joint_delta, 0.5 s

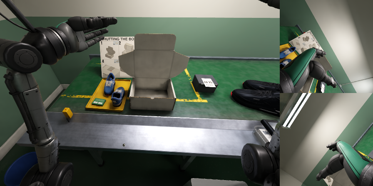R joints 47 20 7 138 30 -76 99, 484 -193 555, 63 77 13, 76 -64 11, 96, tips 15 -12 123, 21 106 124, 4 106 125, -13 107 122, -28 104 102. L joints 33 6 -1 137 27 -73 99, 507 110 452, 49 -86 11, -87 -48 15, 96, tips 15 12 123, 21 -106 124, 4 -106 125, -13 -107 122, -28 -104 102. Torso joints 253. Base. Head 2 35. Camera 137 4 513, 75 3 -66, 3 -100 0

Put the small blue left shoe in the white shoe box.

R502500499503499497502500 L499500502503502498500500 B577474490
